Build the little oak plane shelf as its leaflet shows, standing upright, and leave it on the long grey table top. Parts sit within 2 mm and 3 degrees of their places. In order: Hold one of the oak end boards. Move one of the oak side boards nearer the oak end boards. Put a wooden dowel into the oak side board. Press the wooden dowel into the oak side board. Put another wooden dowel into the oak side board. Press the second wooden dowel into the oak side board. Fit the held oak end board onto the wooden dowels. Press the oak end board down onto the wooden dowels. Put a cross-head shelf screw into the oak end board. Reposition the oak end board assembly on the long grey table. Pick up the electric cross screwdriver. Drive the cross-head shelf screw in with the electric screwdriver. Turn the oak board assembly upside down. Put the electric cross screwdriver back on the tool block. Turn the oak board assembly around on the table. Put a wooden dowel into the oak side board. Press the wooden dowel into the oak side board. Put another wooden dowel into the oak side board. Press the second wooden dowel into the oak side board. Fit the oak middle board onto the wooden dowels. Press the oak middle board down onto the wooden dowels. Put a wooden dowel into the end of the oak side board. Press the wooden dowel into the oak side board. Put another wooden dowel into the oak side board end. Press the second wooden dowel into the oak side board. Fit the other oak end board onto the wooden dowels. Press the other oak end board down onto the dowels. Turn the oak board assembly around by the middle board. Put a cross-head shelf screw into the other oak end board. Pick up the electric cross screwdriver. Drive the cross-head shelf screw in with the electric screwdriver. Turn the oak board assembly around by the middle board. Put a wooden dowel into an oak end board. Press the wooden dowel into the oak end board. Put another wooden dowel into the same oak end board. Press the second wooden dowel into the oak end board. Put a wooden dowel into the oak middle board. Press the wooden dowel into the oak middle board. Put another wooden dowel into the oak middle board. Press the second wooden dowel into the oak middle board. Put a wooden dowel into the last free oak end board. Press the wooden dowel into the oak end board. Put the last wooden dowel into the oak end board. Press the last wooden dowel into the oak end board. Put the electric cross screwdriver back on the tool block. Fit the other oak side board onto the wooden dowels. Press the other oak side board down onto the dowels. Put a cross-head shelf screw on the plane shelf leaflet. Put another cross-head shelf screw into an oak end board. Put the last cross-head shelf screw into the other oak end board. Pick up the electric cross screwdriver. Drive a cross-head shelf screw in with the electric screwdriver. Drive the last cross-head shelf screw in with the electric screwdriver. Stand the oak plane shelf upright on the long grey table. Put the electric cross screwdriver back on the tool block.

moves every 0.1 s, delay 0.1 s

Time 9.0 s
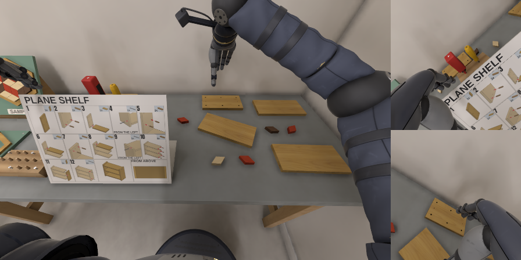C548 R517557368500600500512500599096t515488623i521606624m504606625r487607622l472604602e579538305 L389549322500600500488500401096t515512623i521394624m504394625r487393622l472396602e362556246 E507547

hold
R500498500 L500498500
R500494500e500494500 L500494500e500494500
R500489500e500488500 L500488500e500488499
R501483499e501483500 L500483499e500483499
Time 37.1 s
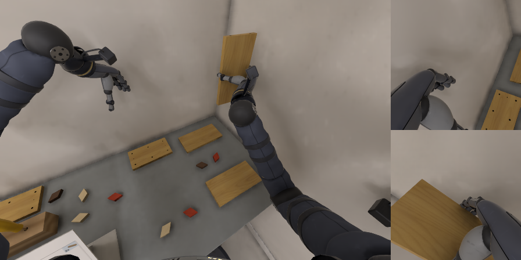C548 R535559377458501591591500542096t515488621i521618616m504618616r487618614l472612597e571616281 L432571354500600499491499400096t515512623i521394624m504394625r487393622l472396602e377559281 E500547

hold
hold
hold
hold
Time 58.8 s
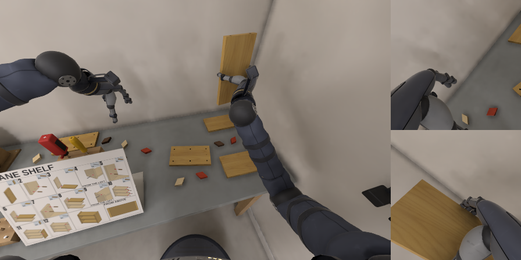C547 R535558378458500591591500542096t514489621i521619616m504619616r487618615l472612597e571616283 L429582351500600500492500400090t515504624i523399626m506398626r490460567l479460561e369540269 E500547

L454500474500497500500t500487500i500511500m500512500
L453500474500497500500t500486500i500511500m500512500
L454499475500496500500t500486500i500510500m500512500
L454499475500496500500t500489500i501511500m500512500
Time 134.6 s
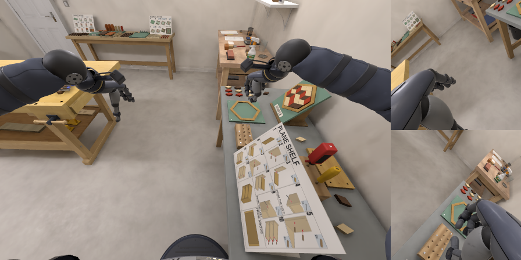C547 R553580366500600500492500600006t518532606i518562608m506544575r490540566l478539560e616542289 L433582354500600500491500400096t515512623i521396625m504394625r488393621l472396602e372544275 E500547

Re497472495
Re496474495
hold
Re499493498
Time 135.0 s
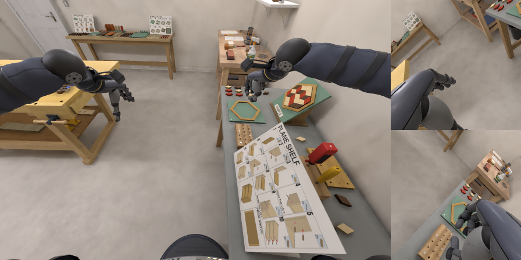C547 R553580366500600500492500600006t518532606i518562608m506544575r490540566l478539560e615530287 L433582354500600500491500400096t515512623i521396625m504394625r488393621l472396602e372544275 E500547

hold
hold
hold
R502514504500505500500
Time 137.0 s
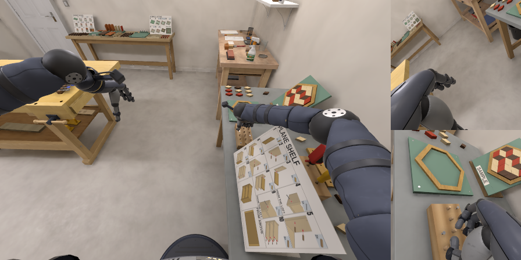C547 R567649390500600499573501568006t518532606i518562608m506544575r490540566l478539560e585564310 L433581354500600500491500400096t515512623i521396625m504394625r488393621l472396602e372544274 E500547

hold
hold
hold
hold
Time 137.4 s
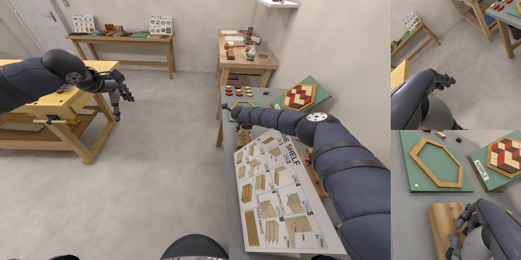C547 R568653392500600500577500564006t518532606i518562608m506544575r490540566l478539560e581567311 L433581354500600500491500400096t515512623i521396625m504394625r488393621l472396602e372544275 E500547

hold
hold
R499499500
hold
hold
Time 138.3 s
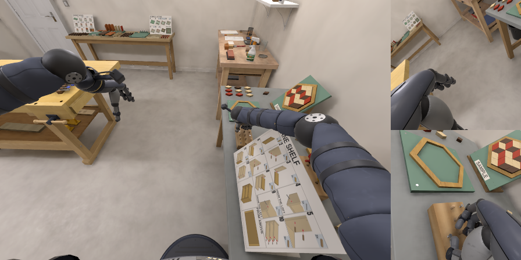C547 R568655392500600500577500564006t518532606i518562608m506544575r490540566l478539560e580568311 L433581354500600500491500400096t515512623i521396625m504394625r488393621l472396602e372544275 E500547

R500514500
R500508500
hold
R501501500
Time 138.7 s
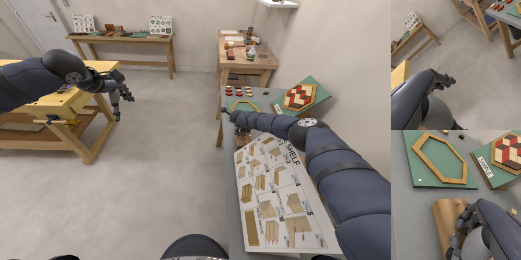C547 R568659392500600500577499564006t518532606i518562608m506544575r490540566l478539560e578572311 L433581354500600500491500400096t515512623i521396625m504394625r488393621l472396602e372544275 E500547

hold
hold
Rt500501500i500499500
Rt500505500i500495500
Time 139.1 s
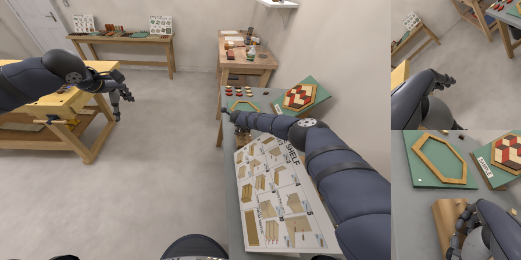C547 R568659392501600500577499564006t518532606i518562608m506544575r490540566l478539560e578572311 L433581354500600500491500400096t515512623i521396625m504394625r488393621l472396602e372544275 E500547

hold
Ri501495500
Rt500498500i501495500
Rt500497500i501495500
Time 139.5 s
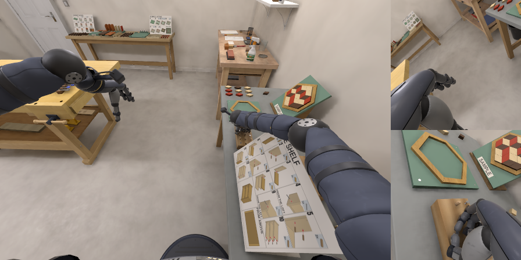C547 R568659392501600500577499564000t518536607i519557608m506544574r490540566l478539560e577572311 L433581354500600500491500400096t515512623i521396625m504394625r488393621l472396602e372544275 E500547

Rt500498499i500500499m500500499
Rr500500499l501500499
Rt500503500i499500500m500500498
R499499500t500502500
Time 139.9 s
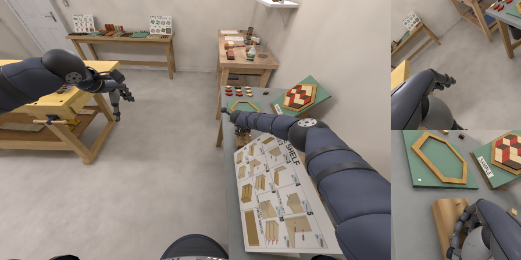C547 R568659392500600500577500564001t518533606i519556607m506544574r490540565l479539559e577572311 L433581354500600500491500400096t515512623i521396625m504394625r488393621l472396602e372544275 E500547

R500499500r500500499
hold
Ri500499499
hold
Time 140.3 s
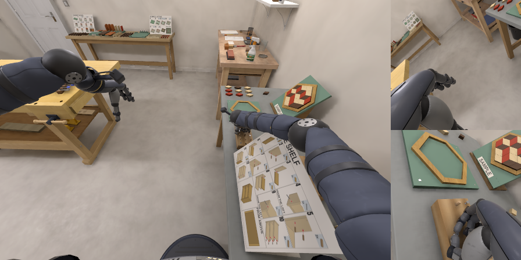C547 R568659392500600500577499564000t518535606i519555608m506544572r490540565l479539559e577572311 L433581354500600500491500400096t515512623i521396625m504394625r488393621l472396602e372544275 E500547

R500498500
R500495499
R500492500
R500490500
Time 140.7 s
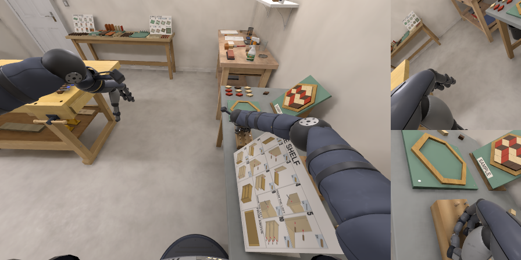C547 R568658392500600500577499564000t518535606i519555607m506544572r490540565l479539559e578571311 L433581354500600500491500400096t515512623i521396625m504394625r488393621l472396602e372544275 E500547

R500489500
R501491500
R500495500
hold
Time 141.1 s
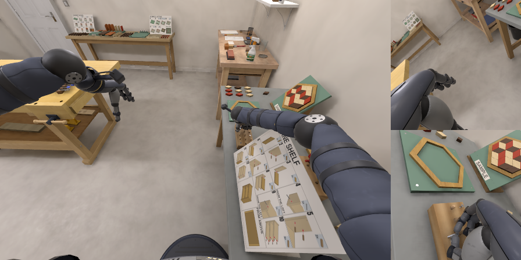C547 R568654392500600500577499564000t518535606i519555607m506544572r490540565l479539559e580569311 L433581354500600500491500400096t515512623i521396625m504394625r488393621l472396602e372544275 E500547

hold
hold
hold
hold
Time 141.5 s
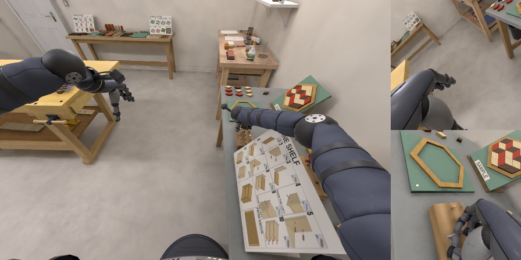C547 R568654392500600500577499564000t518535606i519555607m506544572r490540565l479539559e580569311 L433581354500600500491500400096t515512623i521396625m504394625r488393621l472396602e372544275 E500547

hold
hold
hold
hold
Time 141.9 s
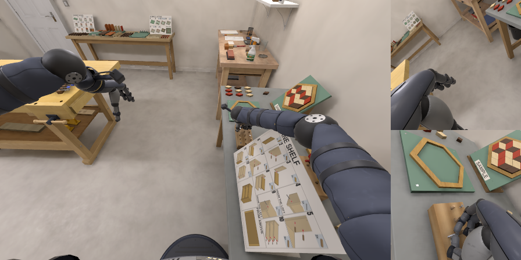C547 R568654392500600500577499564000t518535606i519555607m506544572r490540565l479539559e580569311 L433581354500600500491500400096t515512623i521396625m504394625r488393621l472396602e372544275 E500547

hold
hold
hold
hold
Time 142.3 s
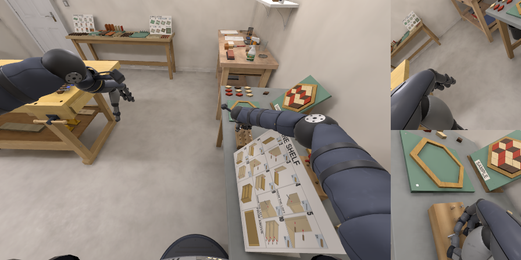C547 R568654392500600500577499564000t518535606i519555607m506544572r490540565l479539559e580569311 L433581354500600500491500400096t515512623i521396625m504394625r488393621l472396602e372544275 E500547

R500491499
R500482499
R499475496500496500500e515480498
R495471491500491501500e522473495
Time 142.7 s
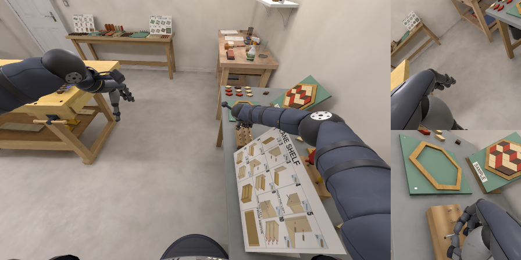C547 R568649392500600500576499565000t518535606i519555607m506544572r490540565l479539559e582566311 L433581354500600500491500400096t515512623i521396625m504394625r488393621l472396602e372544274 E500547

R493464487500487501500
R492459484499484500500
R491457483499483500500
R490457483500483500500e525470485
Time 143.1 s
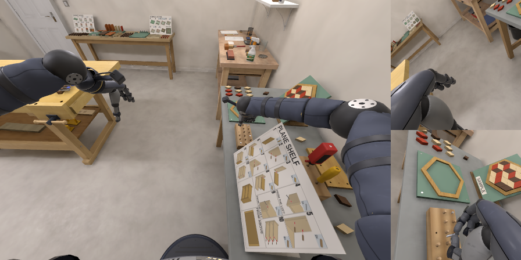C547 R564633386500600500561500579000t518535606i519555607m506544572r490540565l479539559e593554307 L433582354500600500491500400096t515512623i521396625m504394625r488393621l472396602e372544275 E500547

R490457483500482500500
R491457484499482500500
R491457484499483500500
R491457483499483500500e517479483
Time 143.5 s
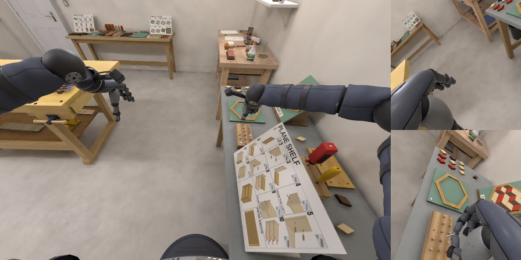C547 R560613379500600501537499593000t518535606i519555607m506544572r490540565l479539559e604542300 L433581354500600500491500400096t515512623i521396625m504394625r488393621l472396602e372544275 E500547

R491457483499483500500e515479483
R490456484500483501500e514483483
R490457484500483501500e512483483
R491458484499483500500
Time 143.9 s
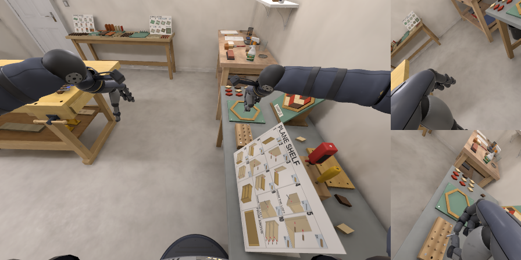C547 R556594371500600501512499599000t518535606i519555607m506544572r490540565l479539559e611534293 L433582354500600500491500400096t515512623i521396625m504394625r488393621l472396602e372544275 E500547

R492463486499485500500
R494471489500489500500
R497484494500494500500
hold
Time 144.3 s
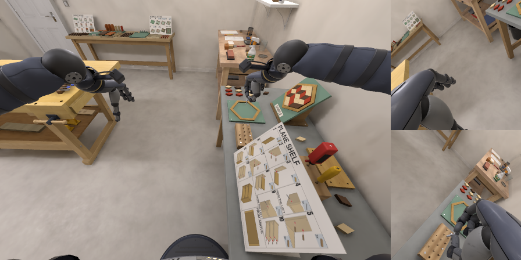C547 R553579366500600501492499600000t518535606i519555607m506544572r490540565l479539559e615528287 L433581354500600500491500400096t515512623i521396625m504394625r488393621l472396602e372544275 E500547

hold
hold
hold
Re502510502
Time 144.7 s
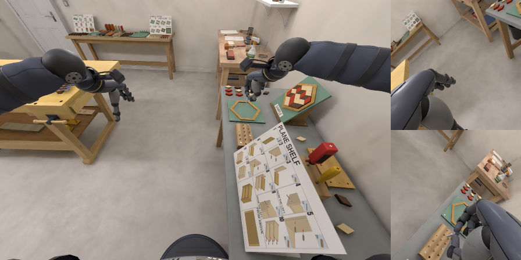C547 R552579366500600500492500600000t518535606i519555607m506544572r490540565l479539559e615528286 L433581354500600500491500400096t515512623i521396625m504394625r488393621l472396602e372544274 E500547

Re504523505
Re503527506
Re502526505
R500500500e500527506
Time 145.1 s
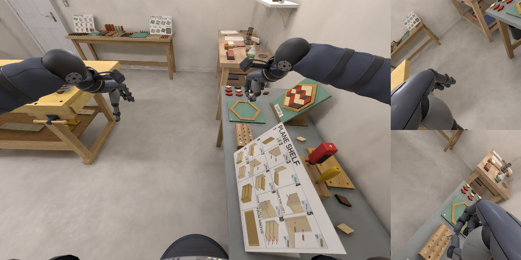C547 R552579366500600500492500600000t518535606i519555607m506544572r490540565l479539559e616536288 L433581354500600500491500400096t515512623i521396625m504394625r488393621l472396602e372543275 E500547

Re499527506
Re498529506
Re497528506
Re495527505 Le500501500
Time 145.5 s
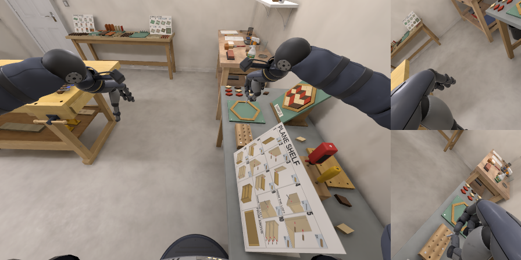C547 R552579366500600500492500600000t518535606i519555607m506544572r490540565l479539559e616549291 L433582354500600500491500400096t515512623i521396625m504394625r488393621l472396602e372544275 E500547

Re493526506
Re490527507
Re490527506
Re488528506
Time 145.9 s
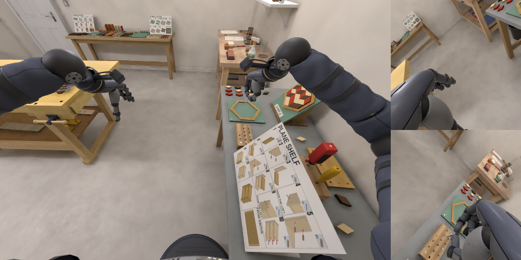C547 R552579366500600500492500600000t518535606i519555607m506544572r490540565l479539559e613560293 L433581354500600500491500400096t515512623i521396625m504394625r488393621l472396602e372544275 E500547

R500500500e485530506
Re483528506
Re481527506
Re481524506
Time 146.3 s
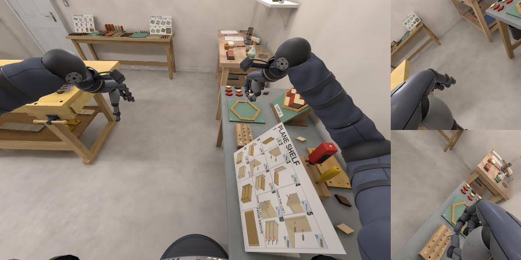C547 R552579366500600500492500600000t518535606i519555607m506544572r490540565l479539559e606573296 L433582354500600500491500400096t515512623i521396625m504394625r488393621l472396602e372544275 E500547

hold
hold
hold
hold
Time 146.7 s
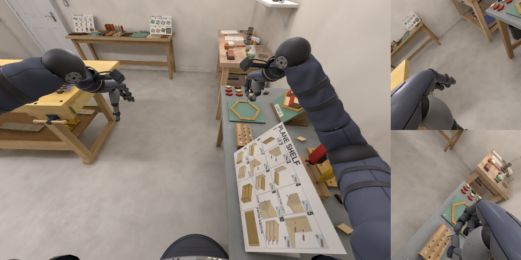C547 R552579366500600500492500600000t518535606i519555607m506544572r490540565l479539559e602579297 L433581354500600500491500400096t515512623i521396625m504394625r488393621l472396602e372544275 E500547

hold
R500500500 B500500496
B500500489
B500500482
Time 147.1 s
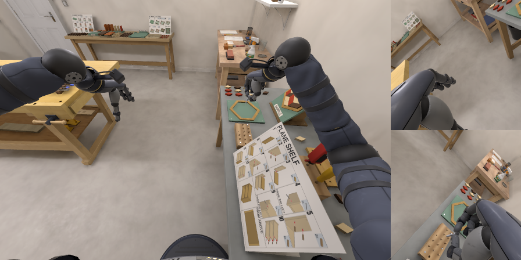C547 R552579366500600500492500600000t518535606i519555607m506544572r490540565l479539559e602578298 L433581354500600500491500400096t515512623i521396625m504394625r488393621l472396602e372544274 E500547

B500500476
R502500499e498503500 L502500500 B500500469
B500500463
R501500500 L501500500 B500500458
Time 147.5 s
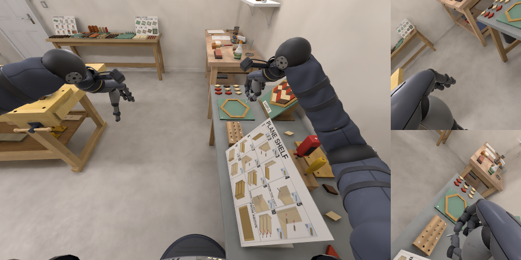C547 R553579365500600500492500600000t518535606i519555607m506544572r490540565l479539559e600579299 L433581354500600500491500400096t515512623i521396625m504394625r488393621l472396602e371544273 E500547

B500500453
B500500448
L501499500 B500500443
R501500499 B500500438
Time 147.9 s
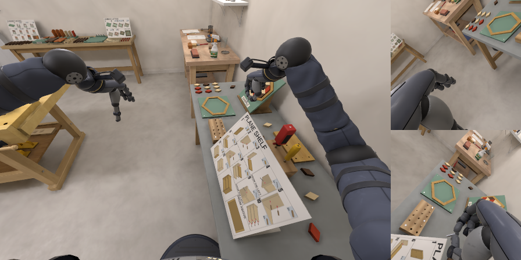C547 R553579366500600500492500600000t518535606i519555607m506544572r490540565l479539559e600579299 L433582354500600500491500400096t515512623i521396625m504394625r488393621l472396602e371544272 E500547

B500500434
L501500500 B500500430
B500500427
B500500424
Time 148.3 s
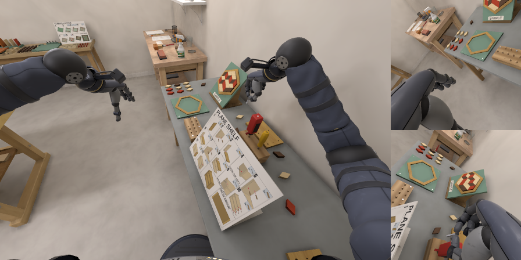C547 R553579365500600500492500600000t518535606i519555607m506544572r490540565l479539559e599579300 L434581354500600500491500400096t515512623i521396625m504394625r488393621l472396602e371544271 E500547

B500500422
B500500419
R501500499 B500500418
B500500417
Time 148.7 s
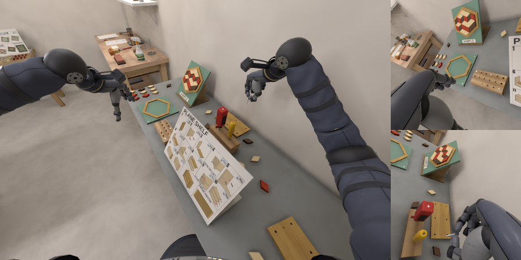C547 R553579365500600500492500600000t518535606i519555607m506544572r490540565l479539559e599579300 L434582354500600500491500400096t515512623i521396625m504394625r488393621l472396602e371544271 E500547

L501499499 B500500416
B500500416
B500500417
B500500418
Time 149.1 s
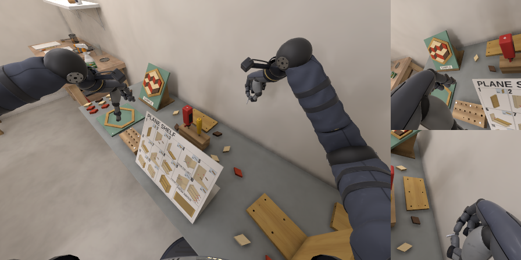C547 R553579365500600500492500600000t518535606i519555607m506544572r490540565l479539559e599579300 L434581354500600500491500400096t515512623i521396625m504394625r488393621l472396602e370544271 E500547

B500500419
B500500421
B500500423
B500500426
